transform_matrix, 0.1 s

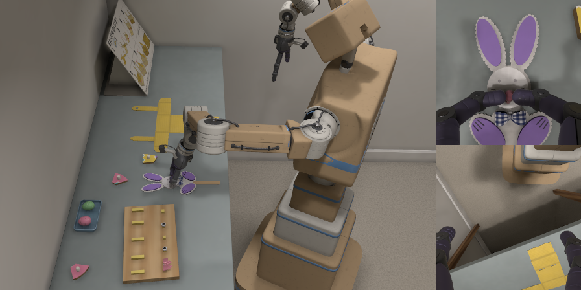R 288 -193 266, 0 0 -100, 0 100 0, 126, tips 0 -74 146, 0 74 147. L 490 323 28, 30 16 -94, 47 -89 0, 6, tips 0 13 130, 0 -10 131. Base. Camera -147 1374 1327, 29 -67 -68, -90 -43 4
right matrix: -1.000 0.001 -0.002 0.288 0.001 1.000 0.000 -0.193 0.002 0.000 -1.000 0.266; gripper: 0.126; thumb: 0.000 -0.074 0.146; index: 0.000 0.074 0.147
left matrix: 0.831 0.466 0.303 0.490 0.437 -0.885 0.160 0.323 0.343 -0.001 -0.939 0.028; gripper: 0.006; thumb: 0.000 0.013 0.130; index: 0.000 -0.010 0.131
base: 0.000 0.000 0.000

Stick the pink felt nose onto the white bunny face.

right matrix: -1.000 0.001 -0.002 0.288 0.001 1.000 0.000 -0.193 0.002 0.000 -1.000 0.265
left matrix: 0.831 0.465 0.304 0.490 0.437 -0.885 0.160 0.323 0.343 0.000 -0.939 0.021; gripper: 0.000; thumb: 0.000 0.010 0.128; index: 0.000 -0.006 0.129
